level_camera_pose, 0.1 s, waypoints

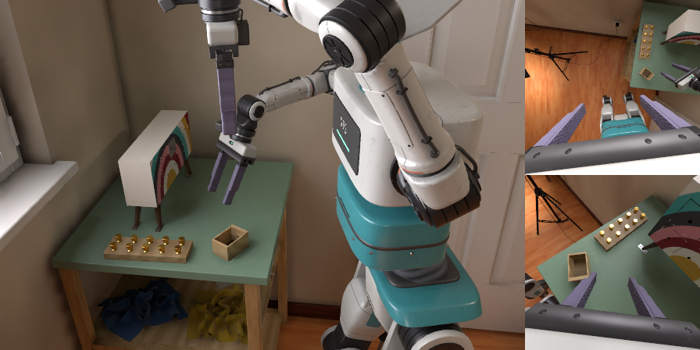R -146 753 1226, -38 89 -24, -56 -1 83, 74. L -76 355 860, 0 100 0, -11 0 99, 128. Base. Camera 1630, -2 49 87, 100 4 0
R463688556462589476444499583074 L481589465500600500489500599128 B500500500

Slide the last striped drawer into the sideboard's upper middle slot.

R468691549464588469435500576074
